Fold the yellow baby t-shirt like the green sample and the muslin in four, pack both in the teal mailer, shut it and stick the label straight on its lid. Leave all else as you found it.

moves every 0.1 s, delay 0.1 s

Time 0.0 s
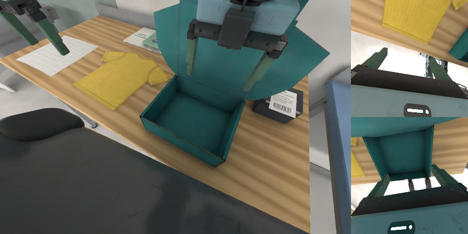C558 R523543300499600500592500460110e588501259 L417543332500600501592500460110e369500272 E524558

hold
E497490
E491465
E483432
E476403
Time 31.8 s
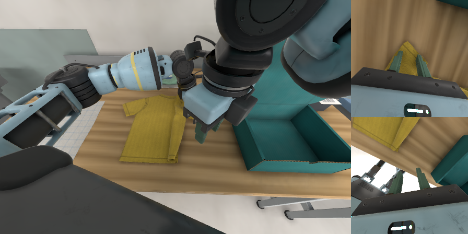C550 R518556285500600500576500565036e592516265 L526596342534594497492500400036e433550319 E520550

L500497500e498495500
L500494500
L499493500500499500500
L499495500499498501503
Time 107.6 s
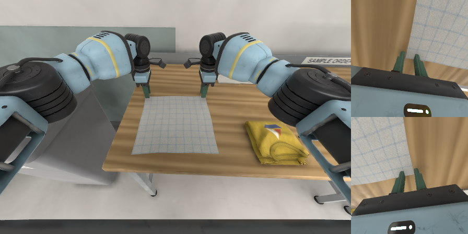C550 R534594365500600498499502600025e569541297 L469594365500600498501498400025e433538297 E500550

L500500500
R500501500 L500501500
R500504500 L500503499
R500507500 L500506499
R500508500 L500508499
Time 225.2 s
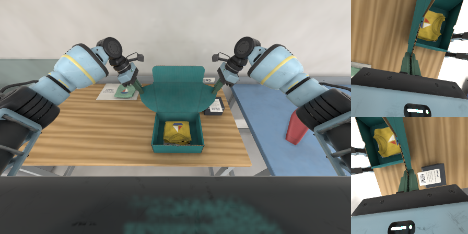C550 R548594370463593501502500600003e601557301 L461594371537593500501500400002e406556302 E500550

R499500495500509500500 L501501494500490500500
R499500494500512500500 L501501493499487500500
R498500493500515500500 L502501492499485500500
R498500492500516501500 L502501492499484500500
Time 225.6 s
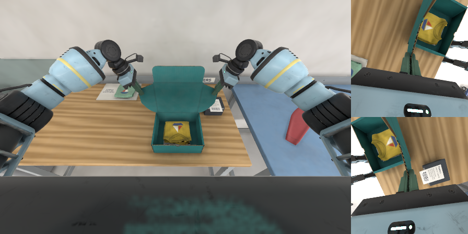C550 R547594368464593508520500598003e606558298 L461594368536593508519501402002e400557299 E500550

R497500493500516501500 L503501492499484500500
R497500493500516500500 L503501492499484500500
R496500493500517500500 L504501492499484500500
R496500493500516500500 L505501492499484500500
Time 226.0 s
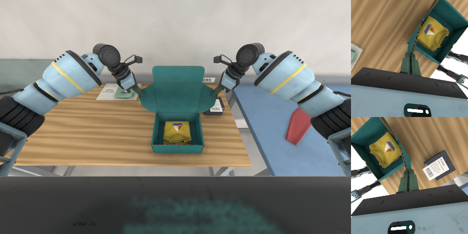C550 R546594364467593516543500590003e610560295 L462594365534593516542501409002e396559296 E500550

R495500494500516500500 L505501492499484500500e494498497
R495500494500516500500e505498497 L505501493499484500500
R494500494500516500500 L506501493499484500500
R494500494500516500500 L506501494498484500500
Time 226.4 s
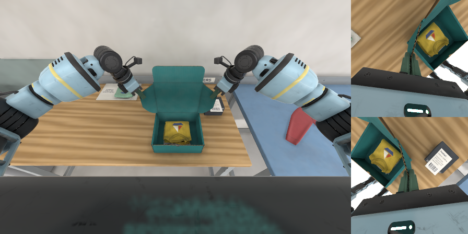C550 R545594361471593524563500577003e612560293 L464594362529593525563501422002e393558295 E500550

R494500495500515500500 L506501494498485500500
R495500496501513500500 L505501495499487500500
R496500498501508500500 L503501497499492500500
hold
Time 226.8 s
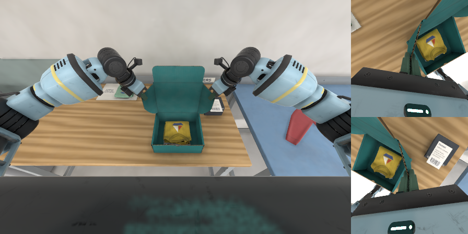C550 R543594359476593529577500564003e612560293 L466594360524593529576501435002e394559295 E500550

L501501500
R500500501500500500500
hold
R499500500 L501501499499499500500
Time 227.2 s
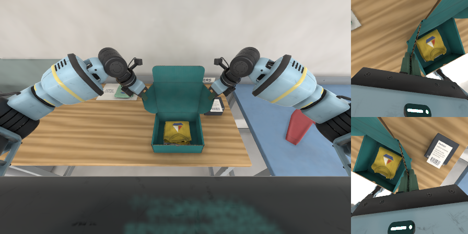C550 R543594360476593529577500564003e612560293 L466594360524593529576501435002e394559295 E500550

R498500499501504500500 L502501498499496500500
R496500498501508500500 L503501497499492500500
R494500497500512500500 L505501497499488500500
R493500497500515500500 L506501496499486500500
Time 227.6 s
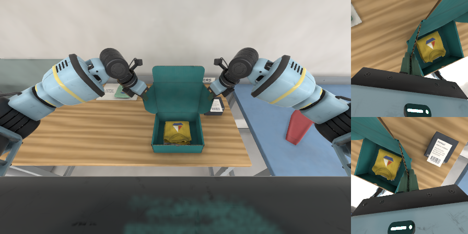C550 R541594359479593531583500555003e611560294 L467594359520593532583501444002e395559295 E500550

R493500497501516500500 L507501496499485500500
R493500497500516500500 L508502497499484500500
R492500497500516500500 L508502497499484500500
R492500497501516500500e491497507 L508502497499484500500
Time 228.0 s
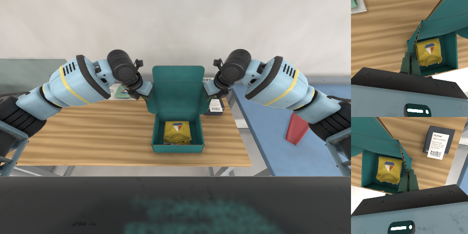C550 R538594357487593535594500533003e608561296 L470594357512593536594501465002e398559297 E500550

R492500497501516500500 L508502497500484500500
R492500497502516500500 L507503497501484500500e510499505
R493501495504515500500 L507504495503485499500
R493502494505514500500 L507504494504486499500
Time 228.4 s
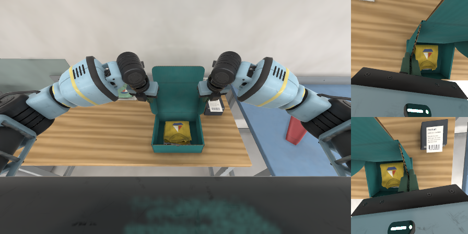C550 R535595355496592540599499510003e604561298 L474595356504591541599500488002e402559299 E500550

R494504493506513501500 L506505492504487500500
R494504491506512501500 L505506491505488499500
R495506489508510501500 L504507489508489499500
R495507487510509501500 L504509487510491499500
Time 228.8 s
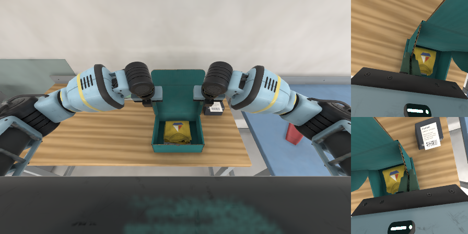C550 R532597352503587550600501492003e602564298 L476596352498587550600499506003e404562300 E500550

R497509485512507501500 L503511485511493499500
R498510485513505501500 L502512484512494499500
R499512485513503501500 L500513484512497500500
R499512485513501501500 L499514485512499500500e495511494
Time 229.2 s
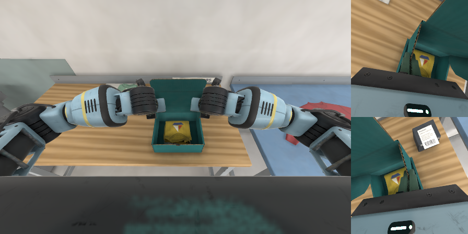C550 R531601345506575566599505485003e603570295 L477601345495575566599495513003e403568297 E500550

R499512486512500500500 L499514486512499500500e495510494
R500511488511500500500 L499513488511499500500
R500509491509500500500 L499511490509500500500
R500508493507500500500 L499509493507500500500
